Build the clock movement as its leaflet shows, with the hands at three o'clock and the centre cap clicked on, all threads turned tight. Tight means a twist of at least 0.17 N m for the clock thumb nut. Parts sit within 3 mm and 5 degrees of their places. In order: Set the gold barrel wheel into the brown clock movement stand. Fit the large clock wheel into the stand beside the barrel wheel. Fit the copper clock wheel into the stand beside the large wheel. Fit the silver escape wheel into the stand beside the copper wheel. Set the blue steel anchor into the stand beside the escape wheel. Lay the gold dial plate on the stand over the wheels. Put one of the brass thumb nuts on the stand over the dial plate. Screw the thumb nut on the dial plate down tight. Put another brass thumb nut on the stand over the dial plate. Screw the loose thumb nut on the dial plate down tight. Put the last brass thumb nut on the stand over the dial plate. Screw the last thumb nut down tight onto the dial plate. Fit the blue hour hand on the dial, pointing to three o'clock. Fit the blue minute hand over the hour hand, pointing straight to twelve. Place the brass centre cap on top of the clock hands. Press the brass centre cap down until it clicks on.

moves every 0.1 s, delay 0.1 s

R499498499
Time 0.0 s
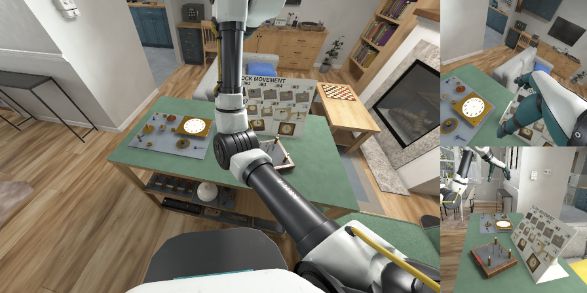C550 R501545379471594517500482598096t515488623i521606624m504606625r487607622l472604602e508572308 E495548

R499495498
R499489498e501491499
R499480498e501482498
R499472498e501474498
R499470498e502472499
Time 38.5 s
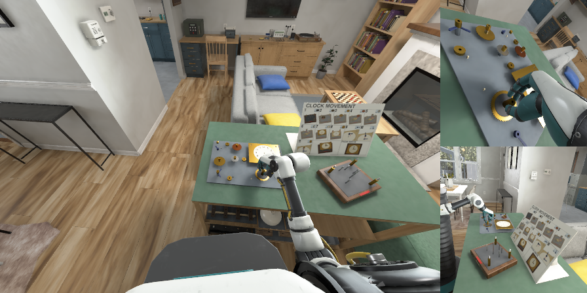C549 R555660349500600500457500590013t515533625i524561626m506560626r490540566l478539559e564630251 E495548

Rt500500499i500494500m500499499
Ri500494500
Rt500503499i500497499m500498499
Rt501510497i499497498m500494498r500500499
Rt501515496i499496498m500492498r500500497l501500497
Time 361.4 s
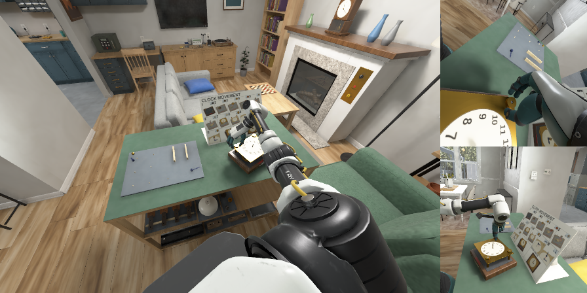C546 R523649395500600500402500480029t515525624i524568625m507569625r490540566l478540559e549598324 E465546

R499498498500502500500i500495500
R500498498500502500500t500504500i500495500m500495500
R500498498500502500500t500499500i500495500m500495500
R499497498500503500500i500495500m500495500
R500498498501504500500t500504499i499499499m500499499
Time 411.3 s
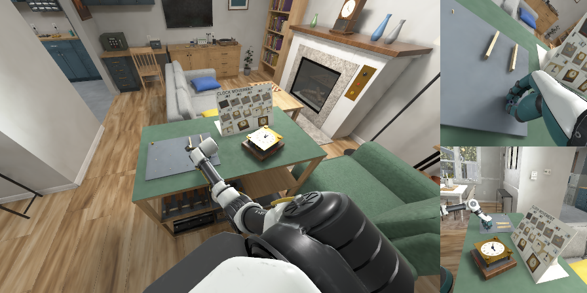C546 R483668390500600500497500600006t516535624i524555625m507556625r490540563l479539557e516626292 E465546

R503480499501498500500t500507498r500500497
R510471498501492500500r500500497
R521469497500484500500r500500497l500500498
R535474496500473500500
R545481495500465500500r500501497l500500498
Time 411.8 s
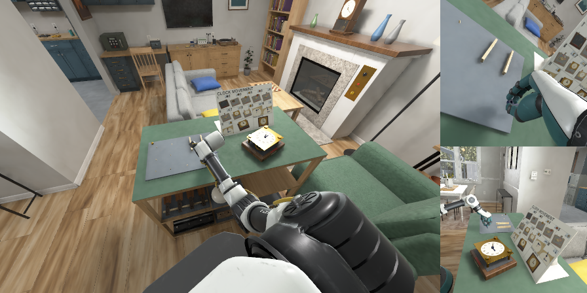C546 R489657390500600500482500598006t516535624i523555626m506555625r491540559l479539554e522627293 E465546

R548483494500462500500
R547484494499462500500
R545485494499463500500r499501499l500501499
R545485494499463500500
R545484494499463501500
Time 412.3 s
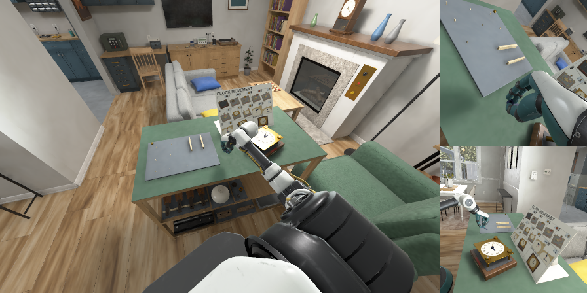C546 R514650386501600500422501562006t516535624i523555626m506555625r490541557l479540552e569611302 E465546

R547484494499462501500r500501499l500501499
R551483495500460501500
R553483495500459501500
R554482496499457501500t499507498r500502499l500501499
R551483495499459500500
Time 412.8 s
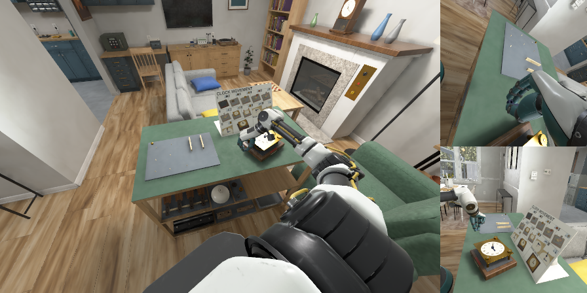C546 R539643383501600501400501497006t515535624i523555626m506555625r490542556l478541551e583589310 E465546

R538486495499469501500
R524491495499480500500
R511495497499490500500
hold
hold
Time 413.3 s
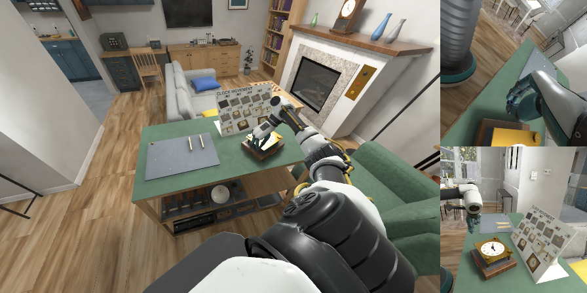C546 R551639382500600500407500464006t515535624i523555626m506555625r490543555l478542550e579588315 E465546

R500498498
hold
hold
B503495500
B508484500
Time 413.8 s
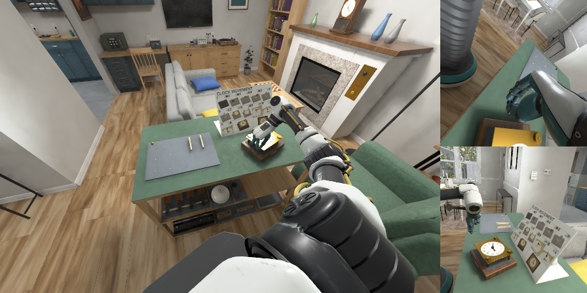C546 R551639382500600500406500465006t515535624i523555626m506555625r490543555l478542550e579588316 E465546

B515470500
B521459500
B525451500
Rt500507498i499495498 B525450500
B523453501
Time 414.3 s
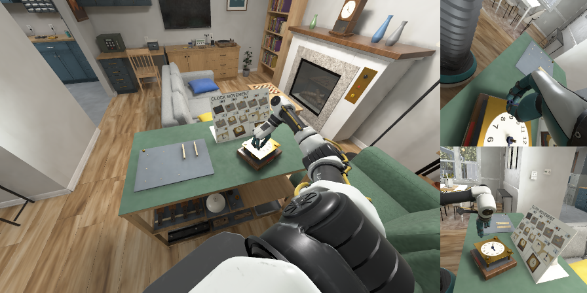C546 R551640382499600499406499465005t515535624i523555626m506555625r490543555l478542550e578588315 E465546

B520461501
B514473500
B506487500
hold
hold
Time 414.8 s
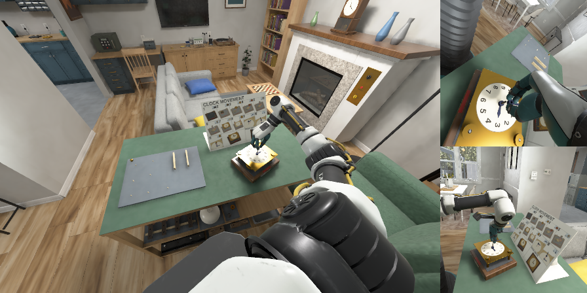C547 R550639380500600499406500465005t515535624i523554625m506555625r490543555l478542550e579587312 E465546

hold
hold
hold
hold
hold
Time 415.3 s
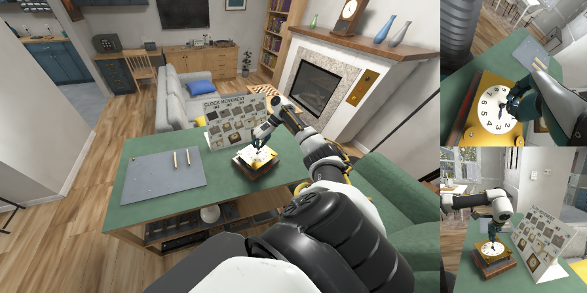C546 R551639382500600500406500465005t515535624i523554625m506555625r490543555l478542550e578588315 E465546

hold
hold
hold
R499495498
R499493498
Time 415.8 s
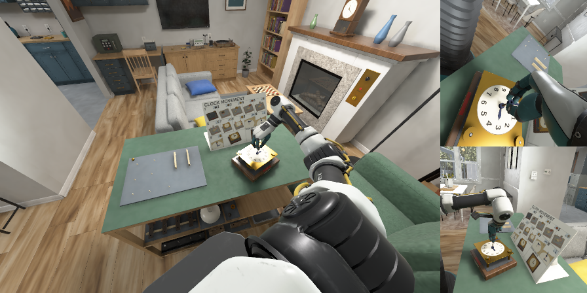C546 R551639382500600500406500465005t515535624i523554625m506555625r490543555l478542550e579588315 E465546

R499496498500501500500
R499502497
R499507497
R499509498
R499506498
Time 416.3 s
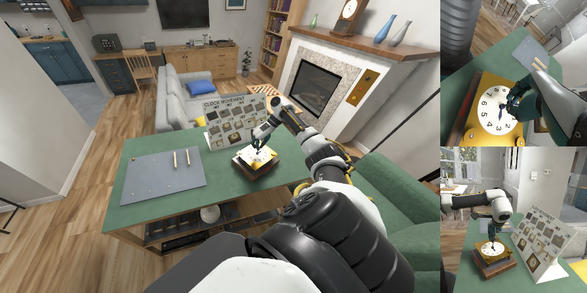C546 R551641381500600500406500466005t515535624i523554625m506555625r490543555l478542550e579588314 E465546

hold
hold
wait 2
R500498499501500499500
R500499500
R500500499
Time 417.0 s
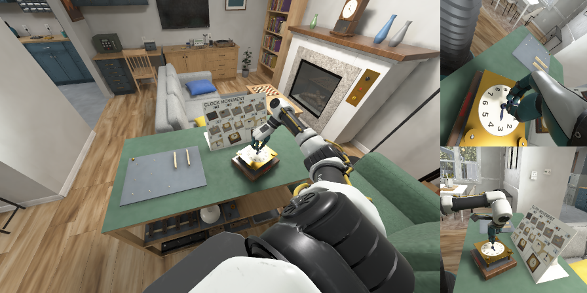C546 R551641381500600500406501465005t515535624i523554625m506555625r490543555l478542550e579589314 E465546

R499502499
R499503498
R499503499
R499503498
R499503498
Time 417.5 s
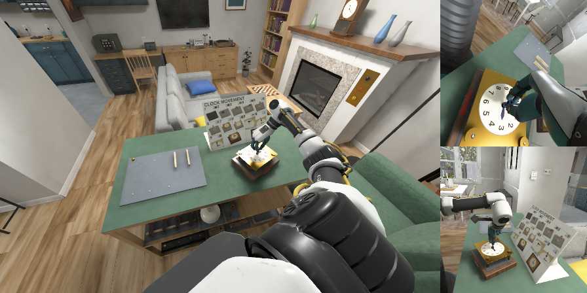C546 R551643382500600500406501466005t515535624i523554625m506555625r490543555l478542550e578590314 E465546

R499503498
R499503499
R499504498
R499504498
R499503498
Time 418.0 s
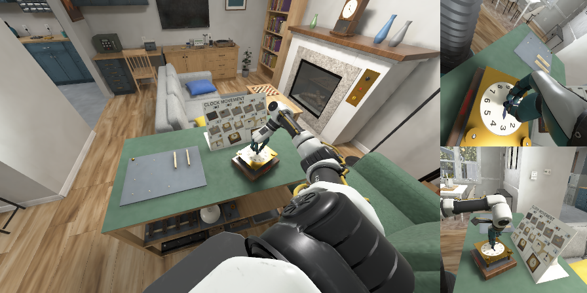C546 R551646382500600500406501466005t514534624i523554625m506555625r490543555l478542550e577591314 E465546

R499502499
hold
hold
hold
hold
